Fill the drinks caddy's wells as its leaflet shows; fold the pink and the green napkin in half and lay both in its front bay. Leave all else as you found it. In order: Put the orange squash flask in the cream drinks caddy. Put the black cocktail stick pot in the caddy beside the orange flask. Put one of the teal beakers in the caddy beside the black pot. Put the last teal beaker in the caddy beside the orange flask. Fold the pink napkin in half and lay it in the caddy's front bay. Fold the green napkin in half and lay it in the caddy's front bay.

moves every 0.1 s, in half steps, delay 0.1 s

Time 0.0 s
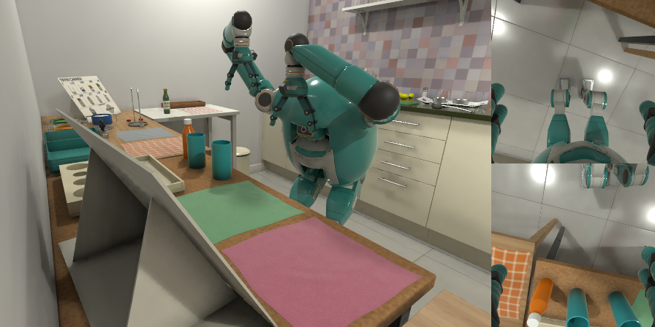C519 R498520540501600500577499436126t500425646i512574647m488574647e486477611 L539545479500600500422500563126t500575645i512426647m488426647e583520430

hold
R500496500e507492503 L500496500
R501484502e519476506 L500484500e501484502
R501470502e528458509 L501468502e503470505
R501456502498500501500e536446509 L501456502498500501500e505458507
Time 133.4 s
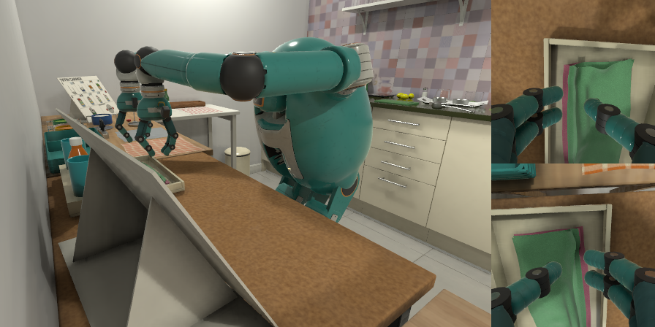C519 R412557483500600500582500557021t500481645i512518646m488519647e427499557 L441557443500600500418500443020t500519645i512482647m488482646e500505399

R500464500t500479500i500521500m500521500 L514464478t500521500i500479500m500479500
R502444499t500474500i500526500m500526500 L523444467t500526500i500474500m500474500
R503434500t500473500i500528500m500528500 L527434459t500527500i500472500m500472500
R500438500t500473500i500529500m500526500 L525438463t500526500i500472499m500474500
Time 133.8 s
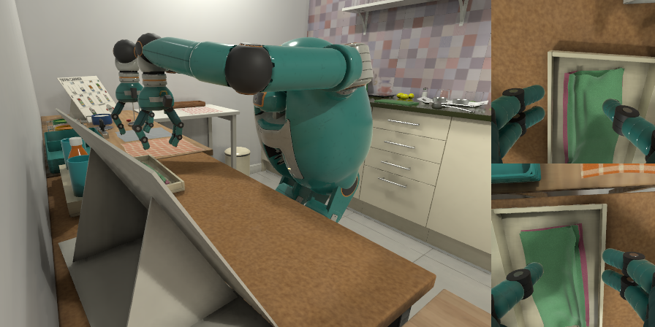C519 R412548483500600500582500557066t500458646i512541647m488540647e427496557 L444548438500600500418500443065t500542646i512460647m488460647e502502395

R500454500t500472500i500529500m500529500 L519456472t500528499i500472499m500474500
R500476500t500483501i500519500m500520500 L510476486t500520500i500483500m500479500
Rt500491500i500511499m500512499 L502492496i500490500
Rt500494499 Lt500504500i500495500
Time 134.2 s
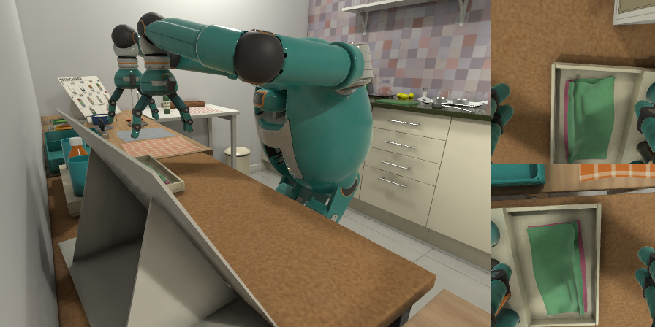C519 R412540483500600500582500557126t500428646i512572647m488572647e428492557 L448539433500600500418500443126t500572646i512430647m488429647e506496390

Rt500496499 Lt500502500
Rt500498499
hold
hold
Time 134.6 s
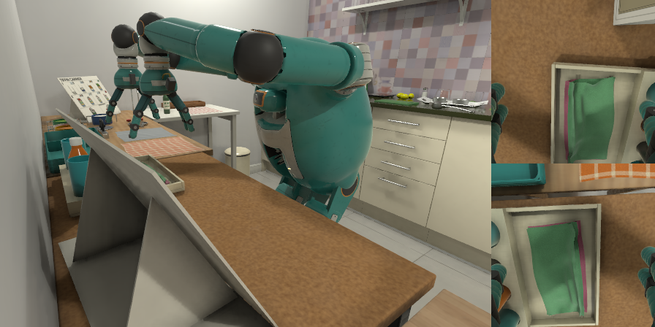C519 R412540483500600500582500557126t500425646i512574647m488573647e428492557 L448539433500600500418500443126t500575646i512426647m488426647e506496390

hold
hold
hold
hold
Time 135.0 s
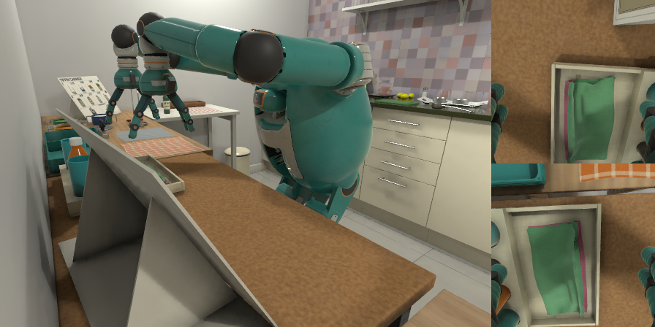C519 R412540483500600500582500557126t500425645i512574647m488573647e428492557 L448539433500600500418500443126t500576646i512426647m488426647e506496390

hold
hold
hold
hold
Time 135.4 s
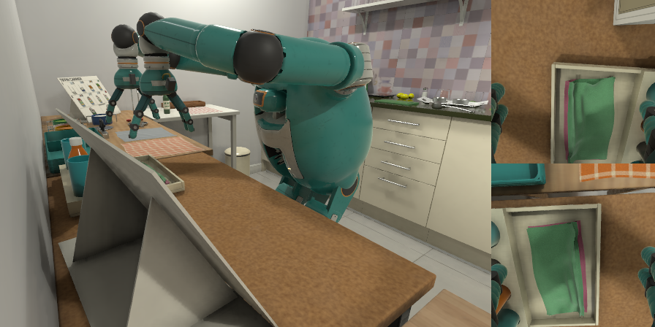C519 R412540483500600500582500557126t500425645i512574647m488573647e428492557 L448539433500600500418500443126t500576646i512426647m488426647e506496390

done
